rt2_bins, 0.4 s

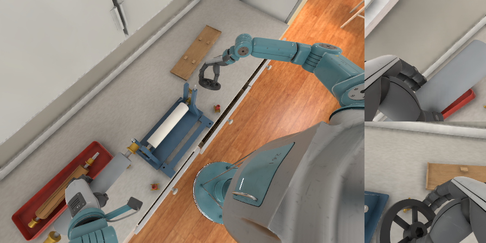R 481 -281 97, -17 58 -80, 92 -19 -33, 63, tips 14 8 125, 21 87 126, 4 86 125. L 467 326 297, 15 0 -99, -99 1 -15, 40, tips 15 -19 124, 21 -74 125, 4 -74 125. Base. Camera 289 176 801, 21 -29 -93, -79 -61 1

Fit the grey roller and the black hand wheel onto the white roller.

0 133 142 125 174 151 109 126 128 128 128 128 128 128 128 128 128 133 54 131 128 126 128 187 128 128 128 128 128 128 128 128 128 128 128 128
